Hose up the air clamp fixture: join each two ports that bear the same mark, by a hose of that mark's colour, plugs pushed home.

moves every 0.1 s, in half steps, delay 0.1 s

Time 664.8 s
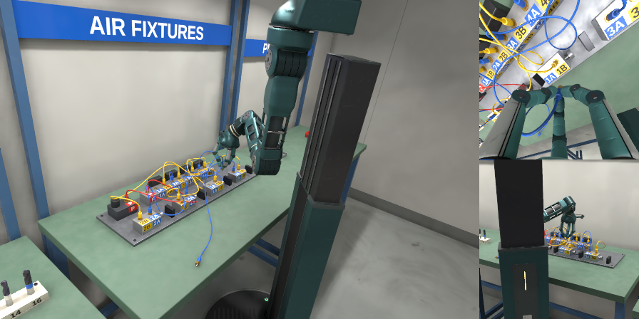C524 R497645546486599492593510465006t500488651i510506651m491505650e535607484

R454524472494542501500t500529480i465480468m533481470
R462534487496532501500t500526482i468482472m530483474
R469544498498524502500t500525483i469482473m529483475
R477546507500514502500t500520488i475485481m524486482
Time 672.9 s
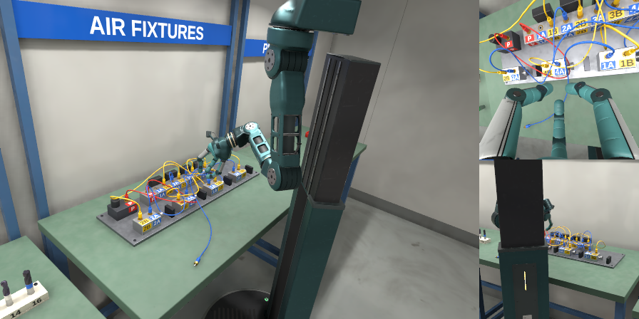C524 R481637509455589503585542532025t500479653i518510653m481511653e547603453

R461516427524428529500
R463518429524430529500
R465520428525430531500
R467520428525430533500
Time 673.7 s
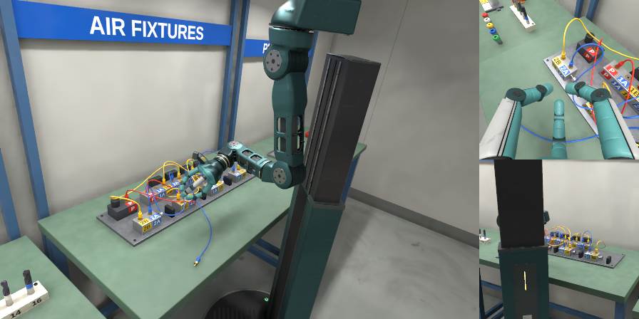C524 R467644477430566472495535594025t500479653i518510653m481511653e552604462

R493524422529434534500
R501526425530436536500
R509530426530436538500
R520534430530436538500
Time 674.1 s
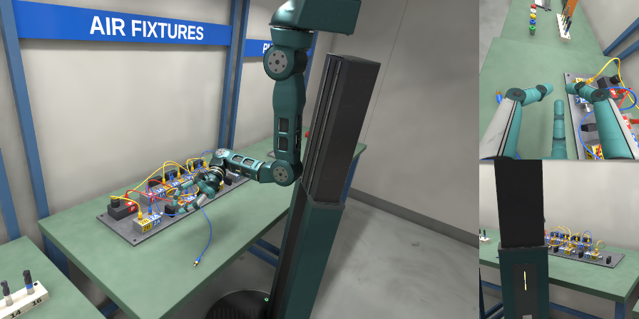C524 R467649461433556452446508584025t500479653i518510653m481511653e551606469

R527536437530434536500
R537538448529434534500
R546538457527434534500
R563542475524436529500
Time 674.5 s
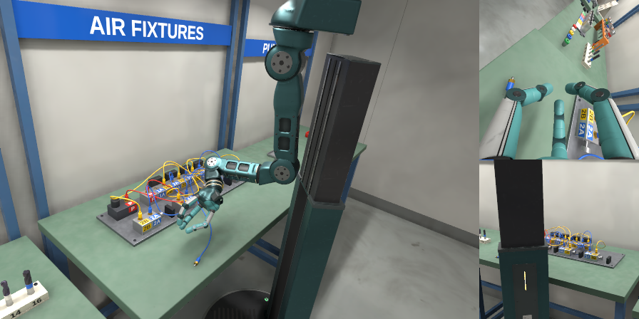C524 R474657448446552434417475549025t500479653i518510653m481511653e551606473

R575546489521440521500
R566550496516454512500
R544548496511472504500
R519542495506486501500
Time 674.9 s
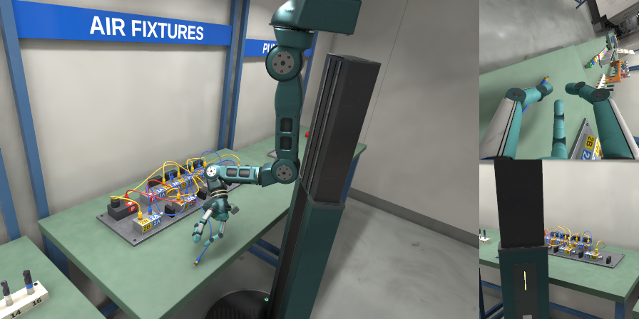C524 R488667445465555424410458511025t500479653i518510653m481511653e552606474

R503532493
R497518496
R496508499
hold
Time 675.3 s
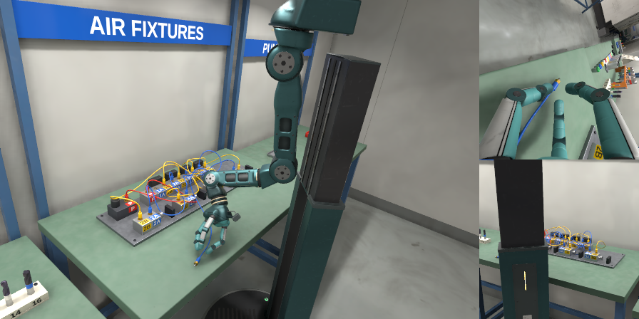C524 R489673444468556423409458507025t500479653i518510653m481511653e550606475

hold
hold
R494510487500502498500
R488520475
R488524473
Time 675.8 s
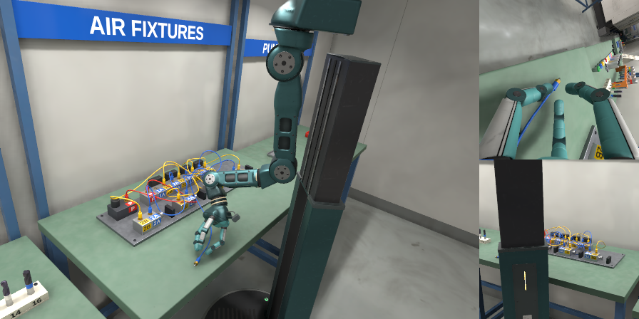C524 R489674443468556424409459507025t500479653i518510653m481511653e549606476

R489522477
R492516485
R497508492t500504500i497498500m503498500
R502506500500500500500t500505500i495497500m505497500
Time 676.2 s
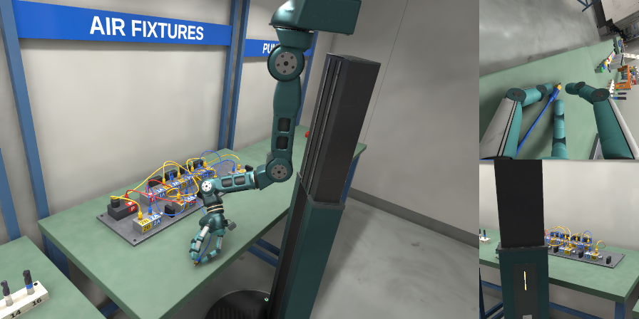C524 R486678438468556423409459508025t500480653i518510653m482510653e546607477

Rt500505500
Rt500504500i495497500m504498500
R500504502t500503498i496497497m503498498
Rt500506497i493496495m507496496
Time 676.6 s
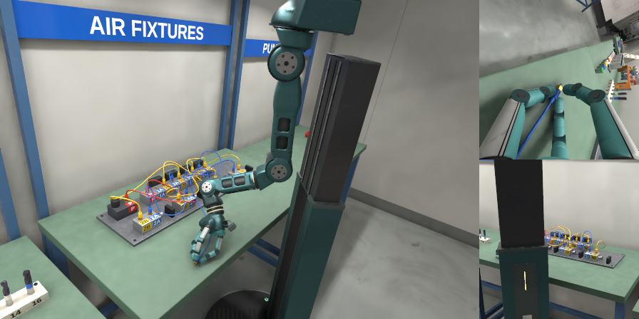C524 R486679438468556423409459508014t500485653i513508653m486508653e546607477

Rt500508496i491495494m510494494
hold
hold
R500498500
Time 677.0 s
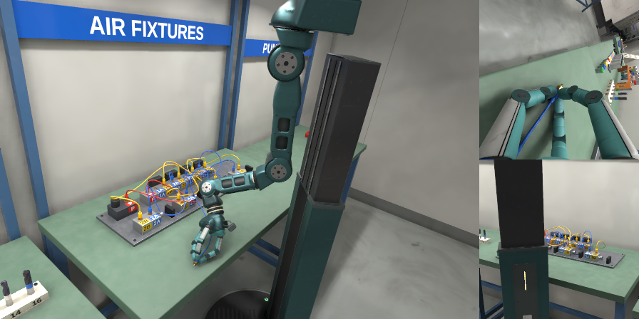C524 R486679438468556423409459508006t500487652i505503648m488507651e546607477

R500494500
R500484500t500506497i501501501m508496496
R500472500t500503498i504503503m504498498
R502464500t500502499i505503503m503498499
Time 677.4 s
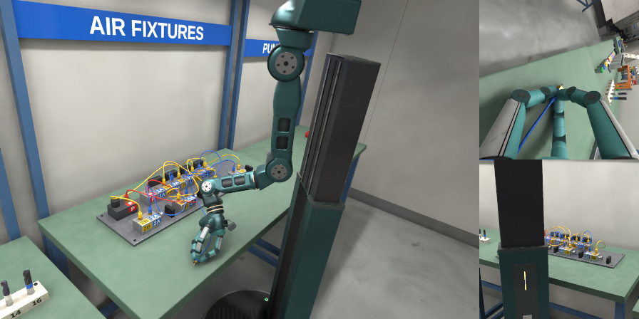C524 R486677438468556424409459508005t500487652i503502647m488507651e547607477

R502464500
R500470500t500503499
R500480500
R500490500
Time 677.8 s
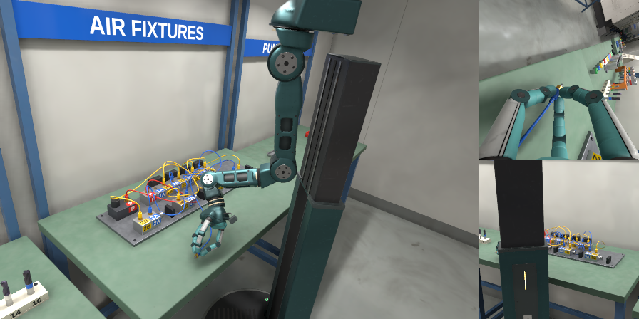C524 R487670439468556424409459508009t500486652i508505650m487508652e550606477

R500496500
hold
hold
R490494503501490510500
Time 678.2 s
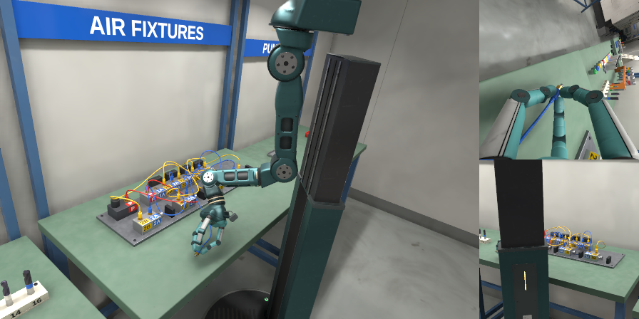C524 R487669439468556424409459508009t500486652i508505650m487508652e550606477

R481488505505480519500
R475484508508474525500
R475484508510470527500
R471480510510468529500
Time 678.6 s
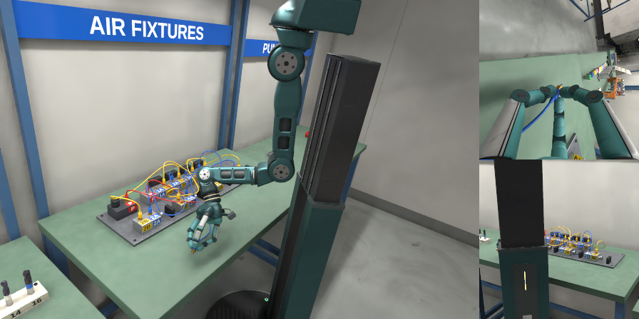C524 R483667440472555421416447494009t500486652i508505650m487508652e548607477

R469478511511466531500
R468478515509462533500
R468480517509458535500
R464478519509456535500
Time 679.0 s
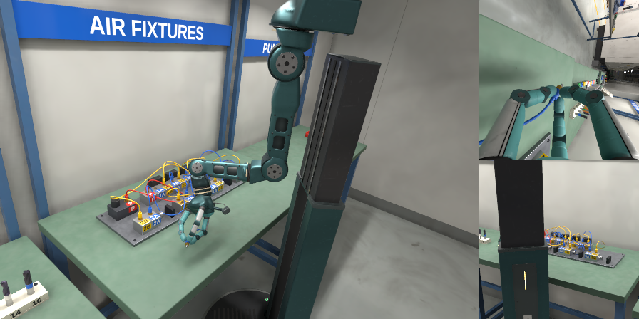C524 R477662442480554418435430469009t500486652i508505650m487508652e542607478

R464478519507454535500
R461474524507452535500
R462470528507450535500t500504498m505497497
R463464534508446529500t500505498i499499499m506497497
